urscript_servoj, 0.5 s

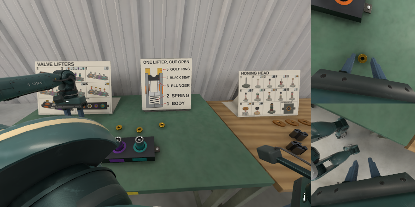R joints 96 37 -82 133 -78 95 17, 289 -100 66, 0 1 -100, 99 -17 0, 30. L joints 69 125 -79 99 -74 97 -161, 119 603 35, -19 -19 -96, -70 71 0, 46. Torso joints 286. Base. Head 42 33. Camera 96 60 384, 62 56 -55, 67 -74 0
servoj([1.6781, 0.6464, -1.4238, 2.3299, -1.3662, 1.6555, 0.2988]) # right
rq_move(186) # right
servoj([1.2097, 2.1846, -1.3784, 1.7242, -1.2973, 1.6897, -2.8134]) # left
rq_move(149) # left
set_torso([0.286])
set_base([0.000, 0.000, 0.0000])
set_head([0.7312, 0.5764])

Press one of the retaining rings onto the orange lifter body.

servoj([1.2074, 2.1765, -1.4203, 1.7309, -1.3122, 1.6463, -2.8090]) # left
rq_move(164) # left
